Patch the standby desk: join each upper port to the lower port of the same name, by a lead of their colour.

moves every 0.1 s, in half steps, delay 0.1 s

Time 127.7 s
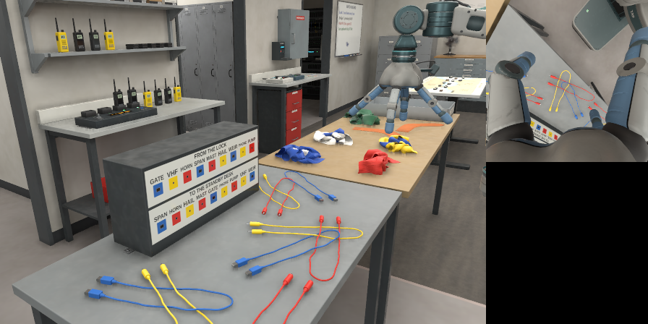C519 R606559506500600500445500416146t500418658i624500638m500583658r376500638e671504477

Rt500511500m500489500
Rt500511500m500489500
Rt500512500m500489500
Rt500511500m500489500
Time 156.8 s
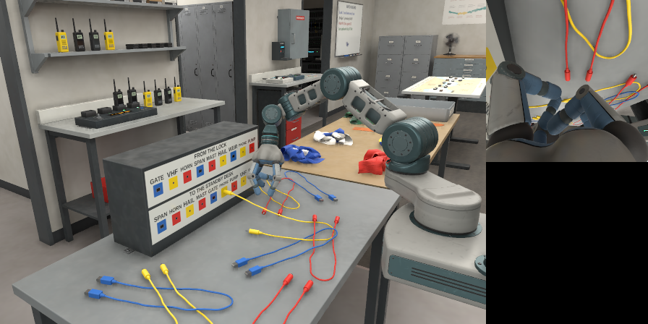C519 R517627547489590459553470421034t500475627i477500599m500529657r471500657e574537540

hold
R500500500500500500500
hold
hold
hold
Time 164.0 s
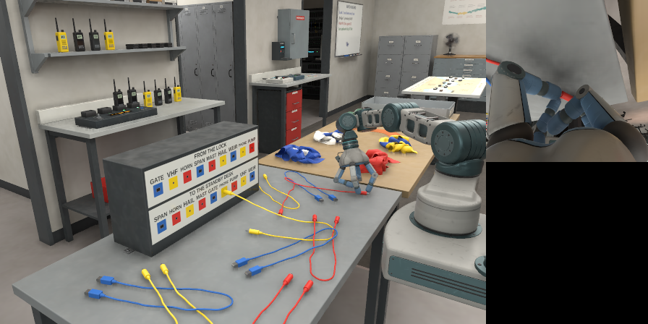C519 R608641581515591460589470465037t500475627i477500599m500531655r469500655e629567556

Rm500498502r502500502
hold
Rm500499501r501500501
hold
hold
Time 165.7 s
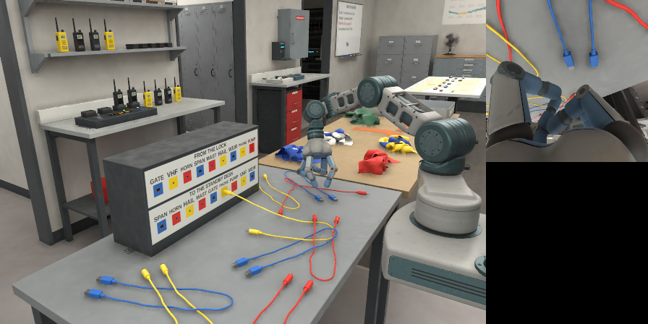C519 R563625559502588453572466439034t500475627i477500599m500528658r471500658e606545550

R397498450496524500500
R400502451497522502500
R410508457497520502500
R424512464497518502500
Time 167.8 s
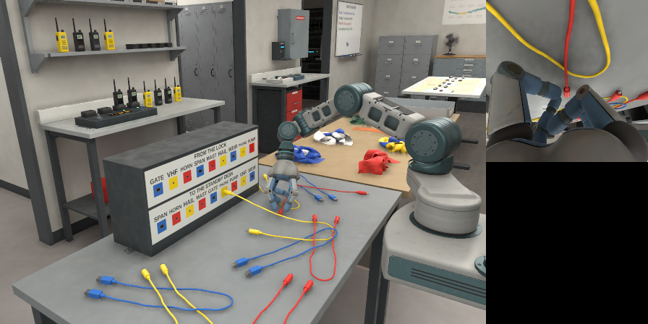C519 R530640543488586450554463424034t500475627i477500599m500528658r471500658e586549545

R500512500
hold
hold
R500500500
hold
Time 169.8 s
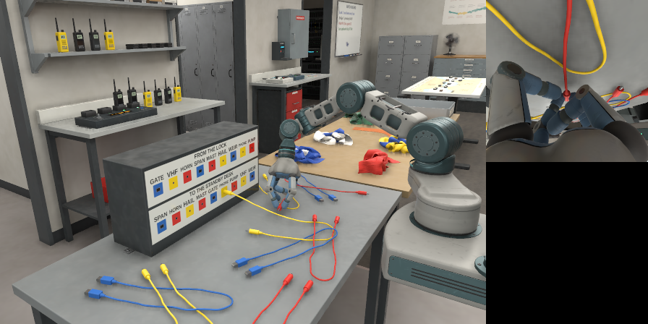C519 R530635543483586451547463420023t500475627i477500599m500518656r482500656e589546543

R488450500498554501500
R486460499498556501500
R486464497500556500500
R486466497500558500500
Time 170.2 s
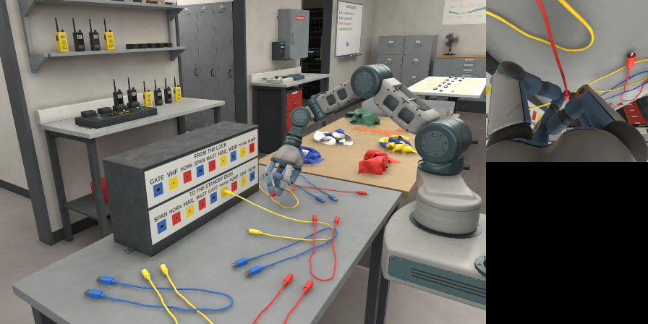C519 R527624544466586461512463408023t500475627i477500599m500518656r482500656e597533536

R483468496500558500500
R484470496500558500500
R482472494500558500500
R481474495502558499500
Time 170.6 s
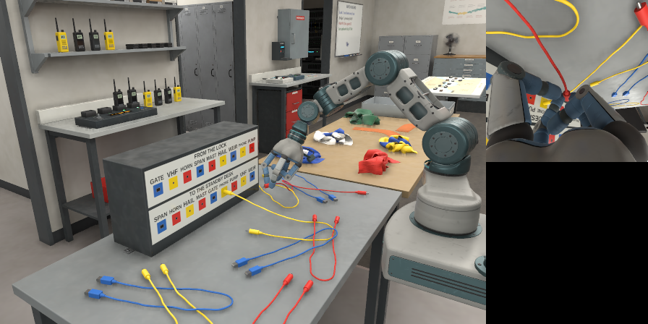C519 R523617543453586479472463411023t500475627i477500599m500517656r482500656e603523526

R478474495502558499500
R474474495500558500500
R473476498500560500500
R471476499500558500500
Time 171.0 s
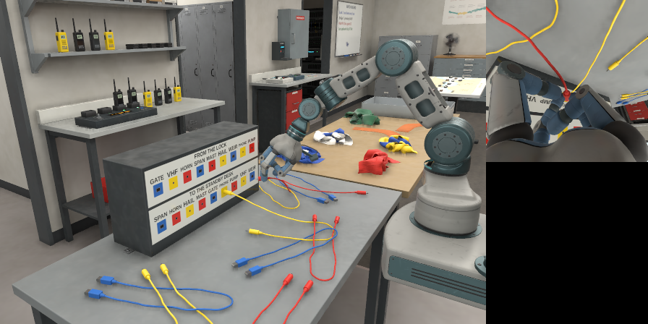C519 R518612543448586501437463432023t500475627i477500599m500517656r482500656e605516515

R467478499502556499500
R464482503502552499500
R464486506500544500500
R469494507500530500500
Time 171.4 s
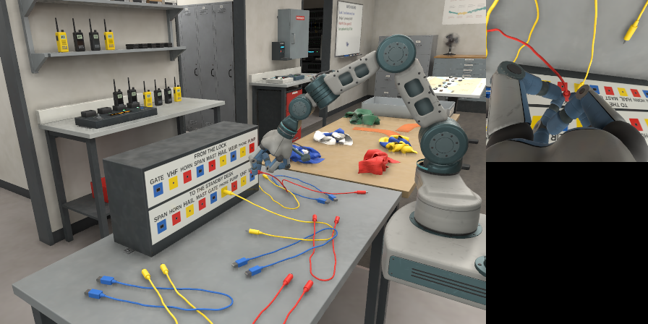C519 R512607544453586522415463463023t500475627i477500599m500517656r482500656e600514508

R477500509502516499500
R488502507
hold
R500500500500500500500
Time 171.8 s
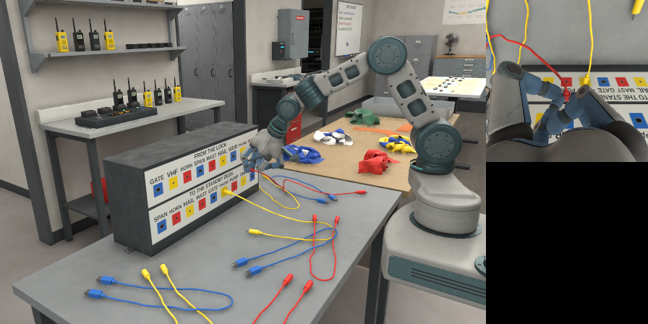C519 R507606546457586529410463476023t500475627i477500599m500517656r482500656e594515507

hold
hold
hold
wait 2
R500512500
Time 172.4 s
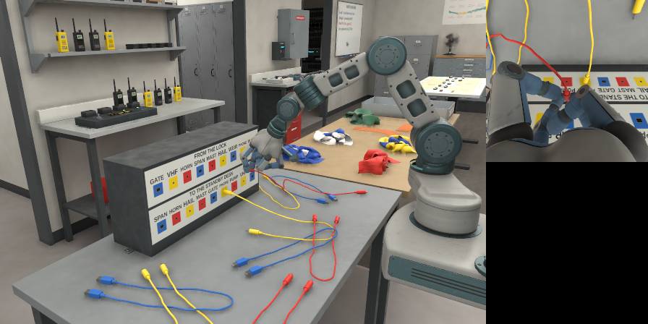C519 R507606546457586529410463476023t500475627i477500599m500517656r482500656e594515507

R498526501
R493548504500502500500e481524507
R491562505501502502500
R493562507501502502500
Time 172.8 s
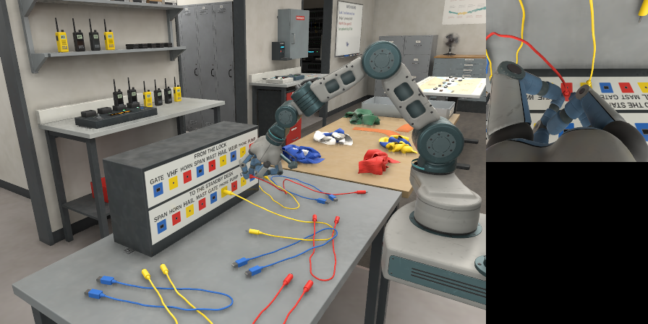C519 R506614546458586529410464476023t500475627i477500599m500517656r482500656e591518508

R491552508501502502500
R486534511
R481518514
R480508513
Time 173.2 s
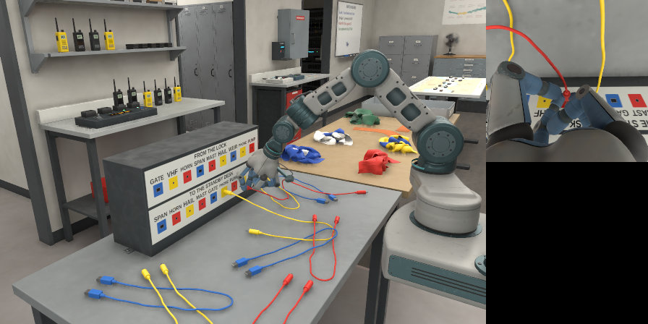C519 R503624549457585530410463477023t500475627i477500599m500517656r482500656e585523510

R481502511
R486498511
R488500507
R493500504
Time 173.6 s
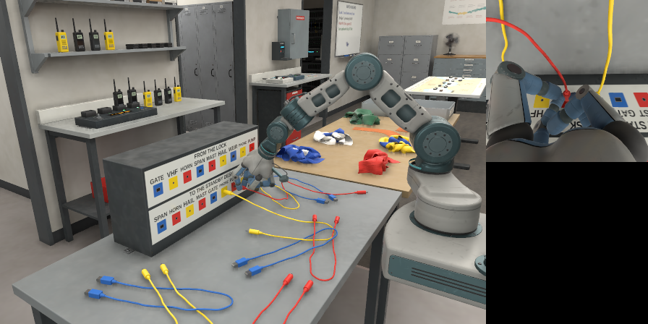C519 R499624551457585530410463477023t500475627i477500599m500517656r482500656e582525512

hold
hold
hold
R495500503
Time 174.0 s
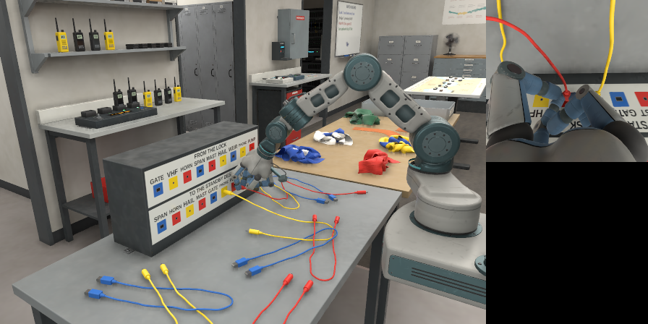C519 R499624551457585530410463477023t500475627i477500599m500517656r482500656e581526512

R490500506
R488500507
R486498508
hold
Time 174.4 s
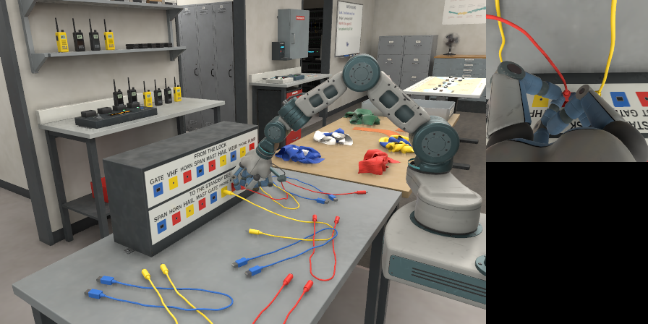C519 R498624552457585530410463477023t500475627i477500599m500517655r482500656e580526512

R490500506
hold
hold
hold
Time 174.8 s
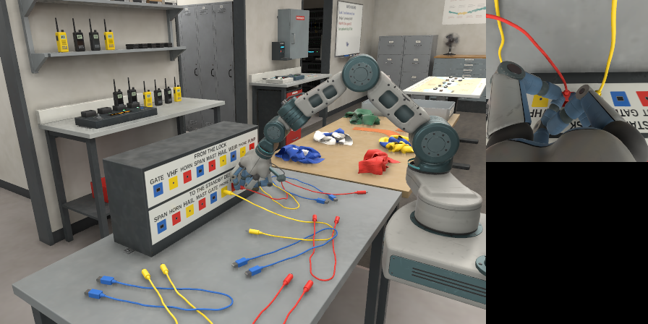C519 R498624552457585530410463477022t500475627i477500599m500517655r482500655e580526512

R493500504
R497500502
R498500501
R500500500
R502500499
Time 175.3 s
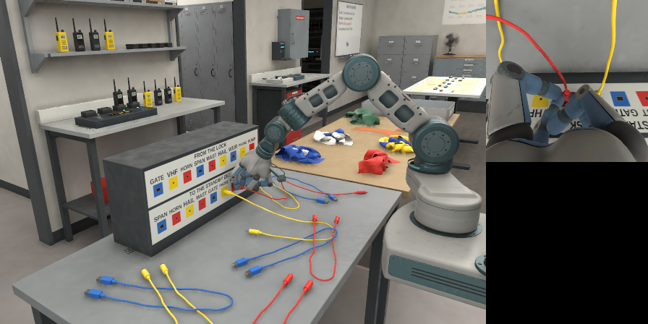C519 R498624552457585530410463477023t500475627i477500599m500517655r482500656e580526512

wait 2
Rm500510499r490500499
hold
Rr490500498
Rm500511499r489500500
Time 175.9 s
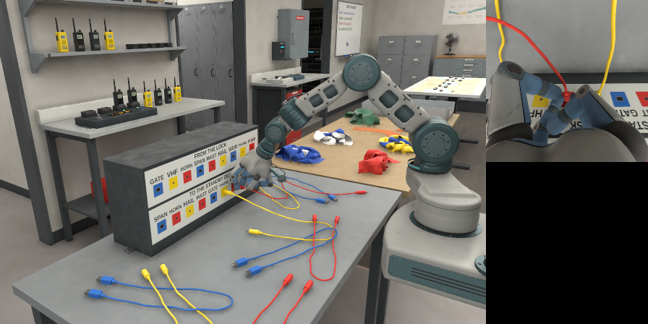C519 R498624552457585530410463477028t500475627i477500599m500522654r477500655e580526512

Rm500506502r496500502
Rm500502502r499500503
Rm500499503r502500503
Rm500498502
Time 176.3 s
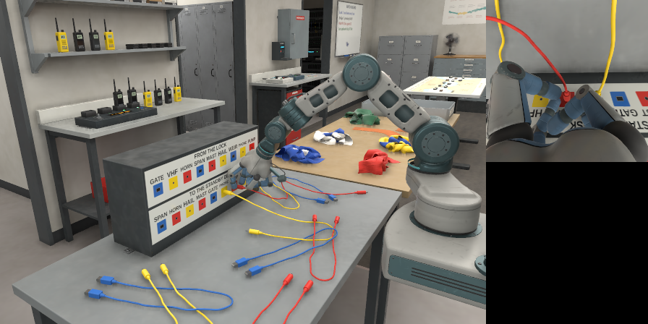C519 R498624552457585530410463477036t500475627i477500599m500531655r469500656e580526512

Rr502500501
Rm500499501r501500500
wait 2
R503502498
R507504496
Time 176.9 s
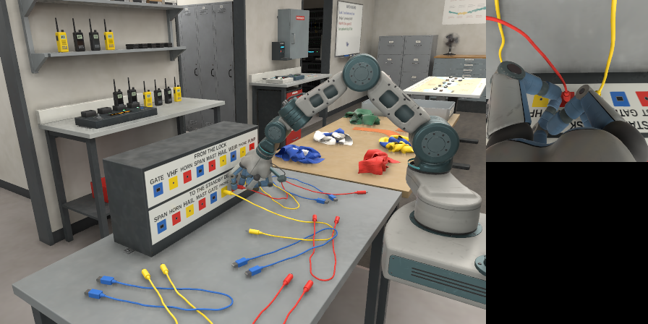C519 R498624552457585530410463477034t500475627i477500599m500529658r472500657e580526512

R511506491500498500500
R516508488
R515506491500498500500
R510504496
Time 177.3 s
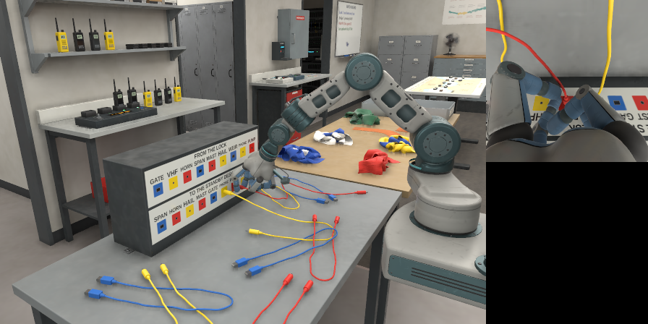C519 R501626550457585530410463476034t500475627i477500599m500529658r472500657e582525511

hold
R501502497
hold
R500500500
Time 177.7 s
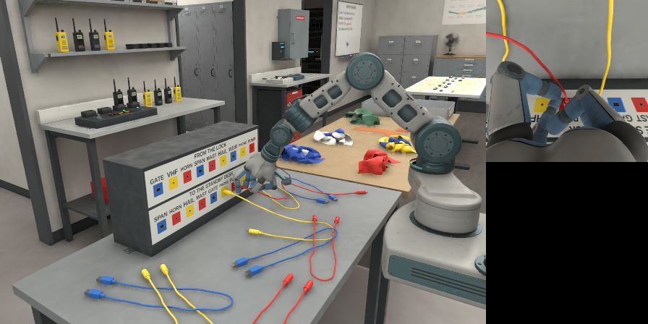C519 R502626549457585530410463476034t500475627i477500599m500529658r472500657e582525511

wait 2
Rm500490501r510500501
Rm500482495r517500495
Rm500482494r518500494
Rm500480491r519500491
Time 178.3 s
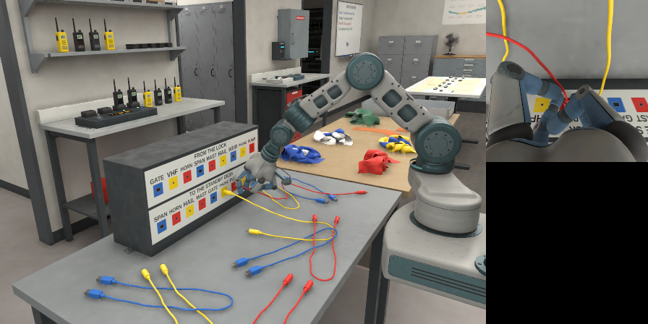C519 R502626549457585530410463476024t500475627i477500599m500518657r482500656e582525511

Rm500482491r517500492
Rm500482490r517500491
Rm500481488r517500490
Rm500481487r517500489
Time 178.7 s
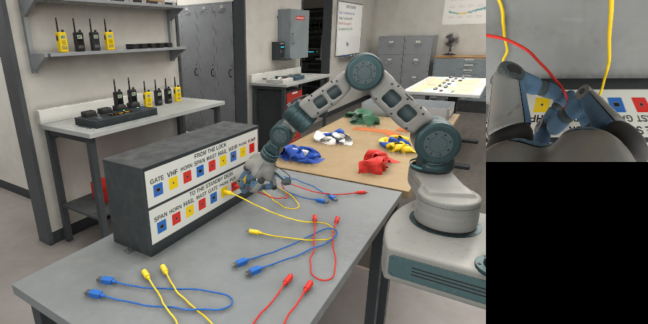C519 R501626550457585530410463476014t500475627i477500599m500508653r491500652e582525511

Rm500482487r516500490
hold
Rm500483488
hold
Rm500503499r496500500
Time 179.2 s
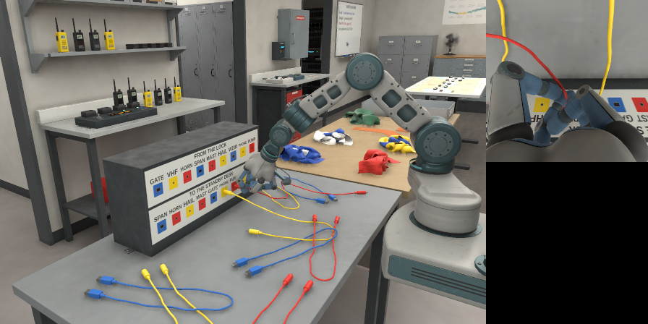C519 R501626550457585530410463476013t500475627i477500599m500508652r492500652e582525511

Rm500510500r490500500
hold
Rm500510499r490500499
Rm500510499r490500499
Rm500513503r488500503
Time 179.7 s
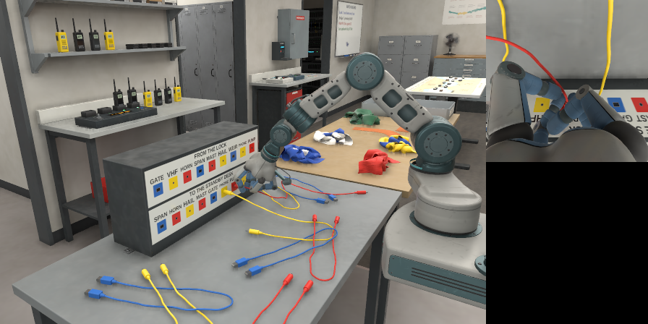C519 R502626549457585530410463476022t500475627i477500599m500517652r483500652e582525511

Rm500509505r491500504
Rm500505505r495500505
hold
Rm500500502r500500502
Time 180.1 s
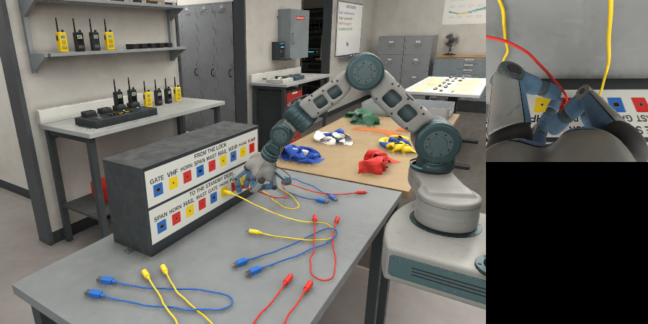C519 R502626549457585530410463476034t500475627i477500599m500528656r472500655e582525511

hold
hold
hold
R500496500
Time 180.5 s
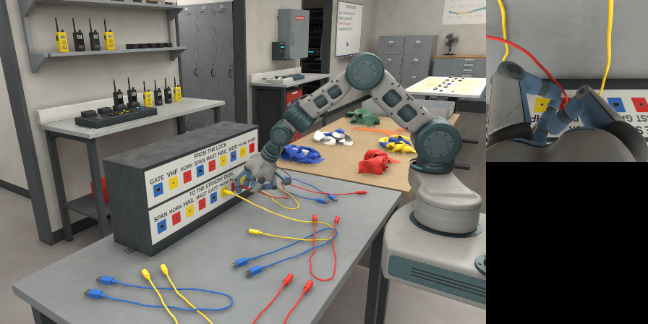C519 R502626549457585530410463476034t500475627i477500599m500528657r472500657e582525511

R500494500
R502494499
R500496500
R500498500
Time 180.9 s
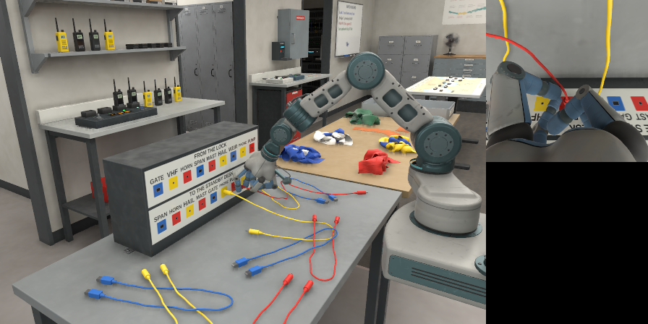C519 R502625549457585530410463476034t500475627i477500599m500528658r472500657e583525511

hold
hold
Rm500490501r510500501
Rm500483495r517500496
Rm500482494r517500495
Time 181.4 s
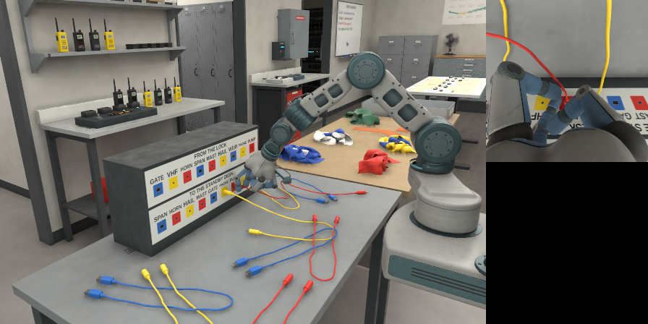C519 R502625549457585530410463476033t500475627i477500599m500527658r473500657e583524511

Rm500480491r519500491
Rm500481489r520500489
Rm500480488r521500487
Rm500480487r520500487
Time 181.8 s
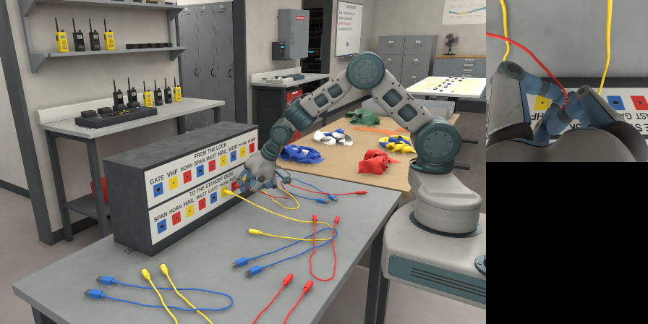C519 R502625549457585530410463476018t500475627i477500599m500513654r487500654e583524511

Rm500483488r517500489
Rm500484489
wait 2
R502500499
R500504500
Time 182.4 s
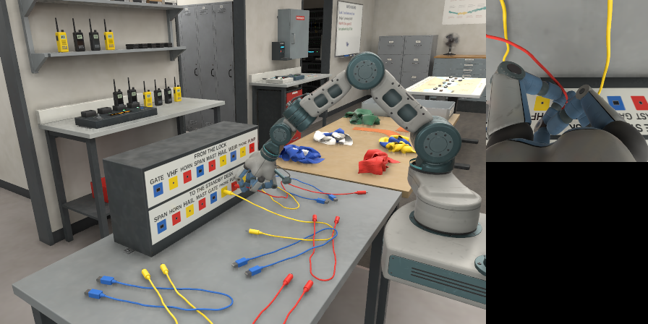C519 R502625550457585530410463476016t500475627i477500599m500510653r490500653e583525511

R498506501
R497506502
R495502503
R491500505
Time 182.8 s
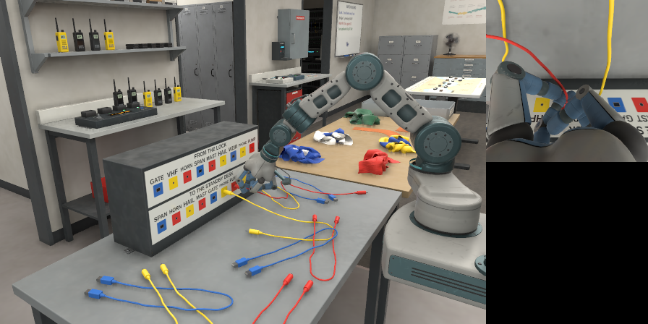C519 R501627550457585530410463476015t500475627i477500599m500510652r490500653e582525512

R489500509
R487500510
R484498512
R482496513501500502500
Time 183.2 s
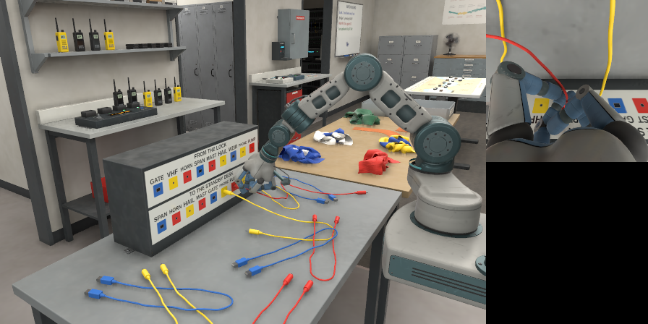C519 R501627550457585529410463476015t500475627i477500599m500509652r491500652e581526512

R481496514
R479498515
hold
hold
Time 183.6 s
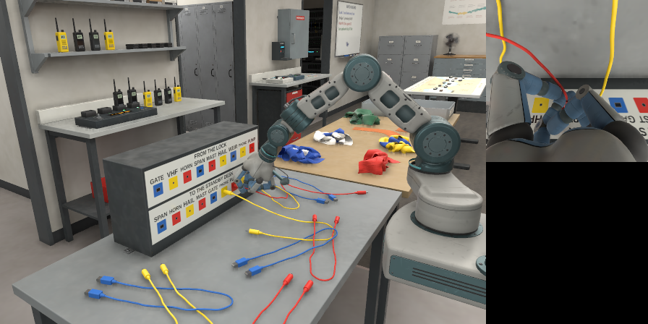C519 R500627551457585529410463476015t500475627i477500599m500509651r491500652e580526512

R485494509
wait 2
R483494510
hold
R485494509
R490494506
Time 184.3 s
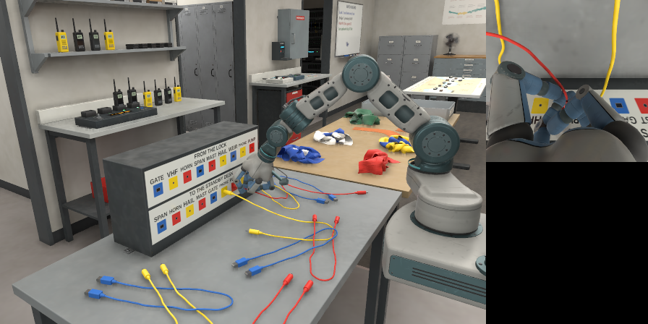C519 R500627551457585529410463476015t500475627i477500599m500509651r491500652e580527513

R493494504
R497494502
R500494500
R503496498
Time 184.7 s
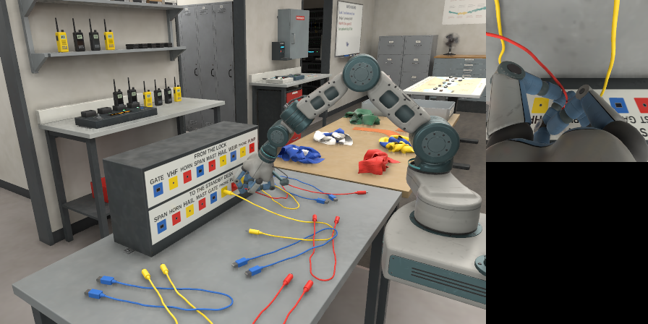C519 R500627551457585530410463476015t500475627i477500599m500509652r490500652e580526512

hold
hold
Rm500504499r496500499
Rm500510499r490500499
hold
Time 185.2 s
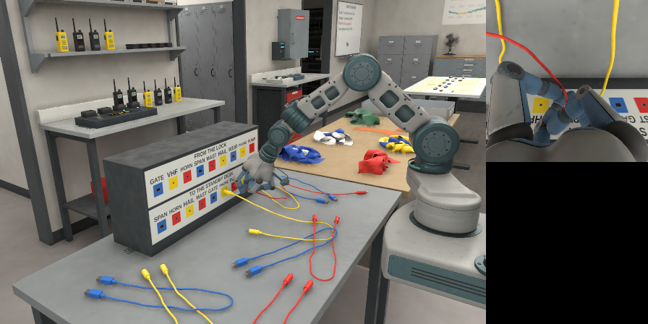C519 R500627550456585530410463476015t500475627i477500599m500510652r490500652e581526512

Rm500510499r490500499
Rm500510498r490500498
R500500500m500512500r491500498
Rm500509503r489500502
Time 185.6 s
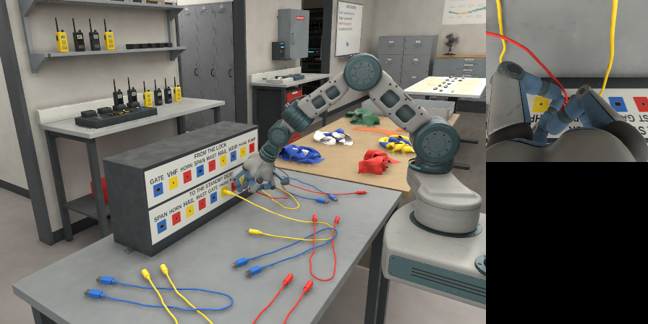C519 R500627550456585530411463475027t500475627i477500599m500521650r479500651e581526512

Rm500504505r495500505
Rm500498504r502500504
Rm500498503r504500503
Rm500499503r501500503
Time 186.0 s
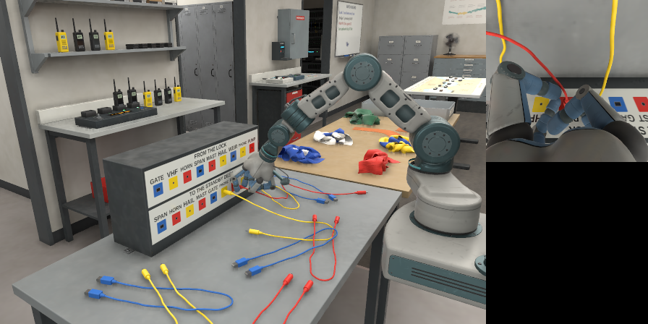C519 R500627550456585530411463476035t500475627i477500599m500529654r470500654e581526512

Rr499500503
R502498499
R509490495
R521480492500502500500
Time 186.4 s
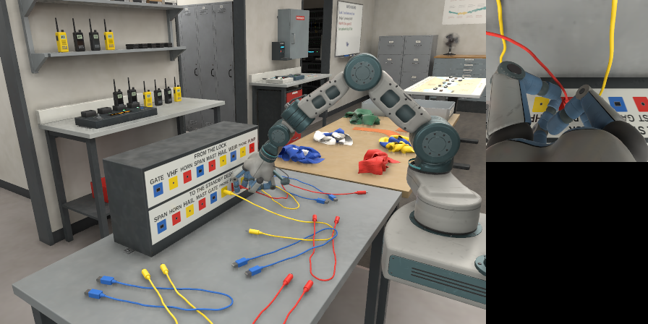C519 R501626550456585530411463475034t500475627i477500599m500528657r472500657e581525512

R548470487499506498500e547478485
R572468484498512497500
R588476486498516497500
R588492491497518495500
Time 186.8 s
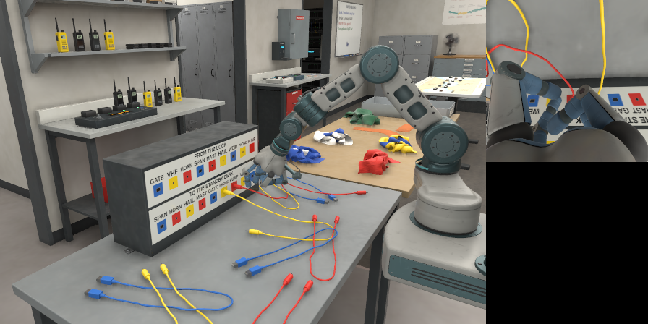C519 R512620547459586532409463481034t500475627i477500599m500528657r472500657e590520509

R588504495495520496500
R588510495495520496500
R578520497497516495500
R560528498498514497500
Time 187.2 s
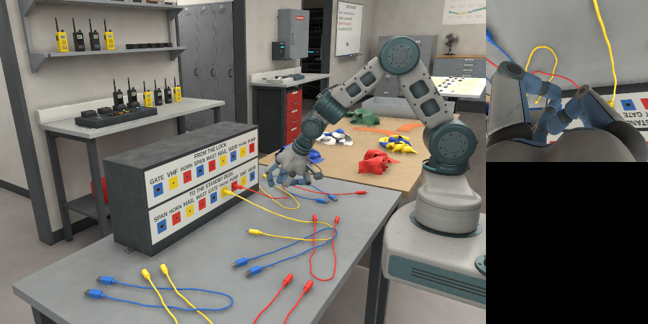C519 R532621546466587535406465495034t500475627i477500599m500528657r472500657e601515505

R537530499
R518524498499504498500
R506514499
R500504500
